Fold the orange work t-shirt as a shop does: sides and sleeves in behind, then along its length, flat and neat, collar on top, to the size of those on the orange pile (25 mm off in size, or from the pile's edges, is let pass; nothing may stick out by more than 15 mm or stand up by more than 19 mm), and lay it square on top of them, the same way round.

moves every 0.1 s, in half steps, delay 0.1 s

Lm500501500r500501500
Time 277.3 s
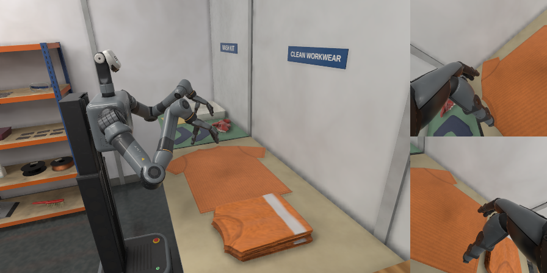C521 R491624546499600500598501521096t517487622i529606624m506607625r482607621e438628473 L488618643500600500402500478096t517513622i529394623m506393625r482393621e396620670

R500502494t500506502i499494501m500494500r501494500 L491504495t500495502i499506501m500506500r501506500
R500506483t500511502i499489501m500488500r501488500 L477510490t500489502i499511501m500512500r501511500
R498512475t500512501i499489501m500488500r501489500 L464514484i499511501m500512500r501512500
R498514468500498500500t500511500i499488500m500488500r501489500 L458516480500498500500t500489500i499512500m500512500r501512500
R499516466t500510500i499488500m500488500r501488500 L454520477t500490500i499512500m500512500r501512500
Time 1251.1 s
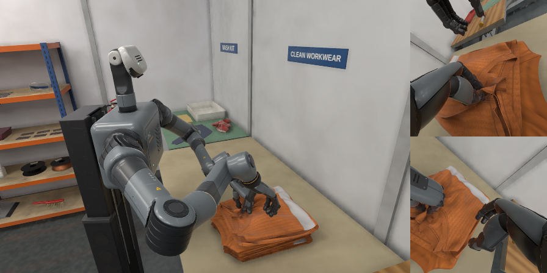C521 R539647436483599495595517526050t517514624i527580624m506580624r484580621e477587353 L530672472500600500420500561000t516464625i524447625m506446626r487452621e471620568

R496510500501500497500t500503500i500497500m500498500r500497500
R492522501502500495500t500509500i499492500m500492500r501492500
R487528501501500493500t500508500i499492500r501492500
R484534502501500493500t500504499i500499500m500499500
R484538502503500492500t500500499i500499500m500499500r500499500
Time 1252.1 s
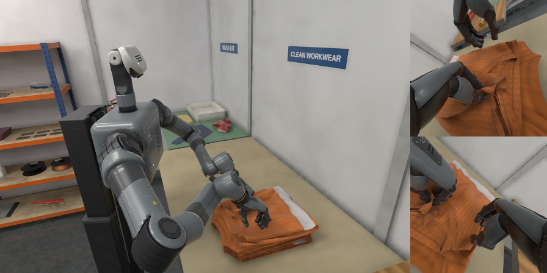C521 R533664437496600499596504527029t517524623i526569625m506569625r485568621e469598352 L530672472500600500420500561000t516464625i524447626m506446626r487452621e471620568

R494534500501500493500t500502501i500499500m500499500
R496526501502500495500t500502499i500497499m500498499
R498514501t500499500i500499500m500499500
hold
Ri500501500
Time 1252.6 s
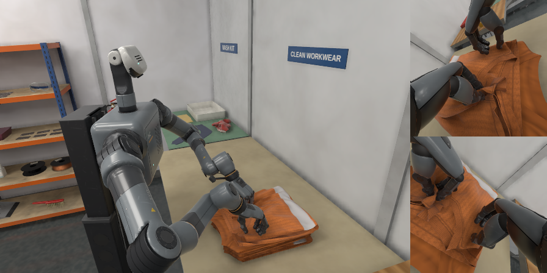C521 R532670437500600500596500527026t517525623i525567625m506568624r486568621e466601352 L530672472500600500420500561000t516464625i524447626m506446626r487452621e471620568

hold
R500500500
R500502500
R500504500
R500504500
R500504500
R500504500
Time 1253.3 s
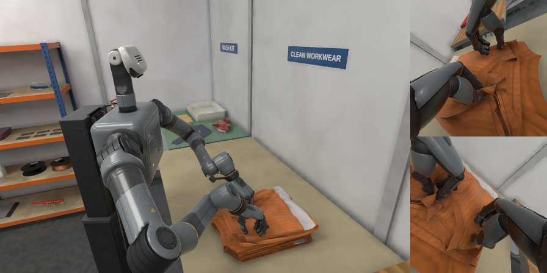C521 R532671437500600500596500527027t517525623i525568624m506568624r486568621e466602352 L530672472500600500420500561000t516464625i524447626m506446626r487452621e470620568

R500504500
R500504500
R500506500
hold
R500504500e504496500
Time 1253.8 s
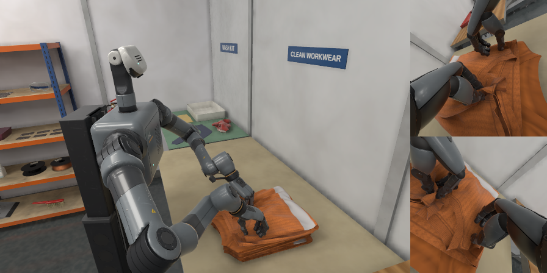C521 R532672437500600500596500527027t517525623i525568624m506568624r486568621e466603353 L530672472500600500420500561000t516464625i524447626m506446626r487452621e470620568

R500506500
R500504500
R500504500
R500504500
R500504500
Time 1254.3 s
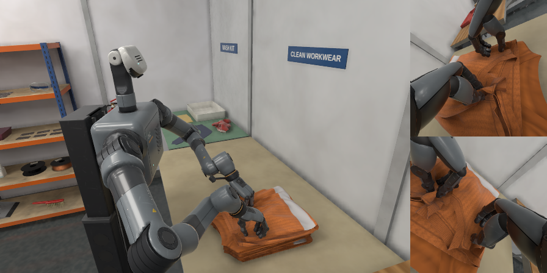C521 R532674437500600500596500527027t517525623i525568624m506568624r486568621e466603353 L530672472500600500420500561000t516464625i524447626m506446626r487452621e471620568

R500504500
R500504500
R498504501
R498506501
R500506500
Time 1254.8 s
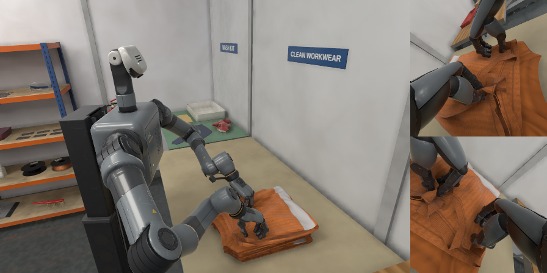C521 R532675437500600500596500527027t517525623i525568624m506568624r486568621e466603353 L530672472500600500420500561000t516464625i524447626m506446626r487452621e471620568

hold
R500502500
hold
R500500500
hold
Ri500500501
Rr500500501
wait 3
R497502499 L498496501500502500500
R497502497 L498492501500504500500
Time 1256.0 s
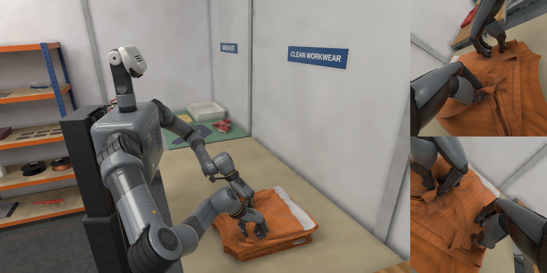C521 R532675437500600500596500527026t517525623i525568625m506568624r486568622e466603353 L530672472500600500421500561000t516464625i524447626m506446626r487452621e471620568

R495504498r500500499 L497490503500504500500
R494504496i500500499 L495488504500504500500
R493504494 L493486503500506500500
R493502494m500499500 L491486504500508500500
R491502495 L490488506500508500500
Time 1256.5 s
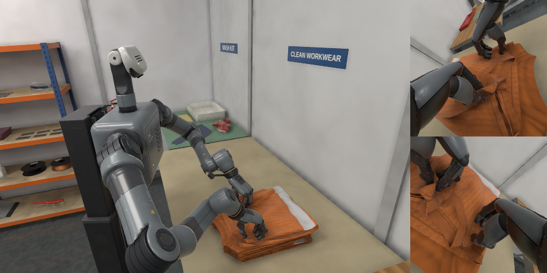C521 R531675436500600500596500527027t517525623i526569624m506569625r486568621e465603352 L528669473500600500424500565000t516464625i524447626m506446626r487452621e471618570

R491502495 L488490507500506500500
R493502494i500499500 L489492509500506500500
R493502494 L487492510500508500500
R491502495 L486494508500508500500
R491502495 L486496508500506500500
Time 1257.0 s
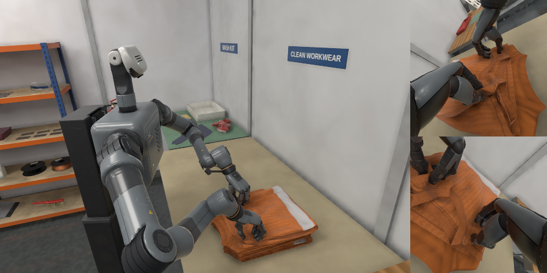C521 R529675435500600500596500527027t517525623i526569625m506568625r486568621e464602351 L525667475500600500428500570000t516463625i524447626m506446626r487452621e469614573

R491502495i500498500 L486498508501506502500
R494502496 L489498509501506502500
R494502496 L490498506500504500500
L491500506500504500500
R497502497
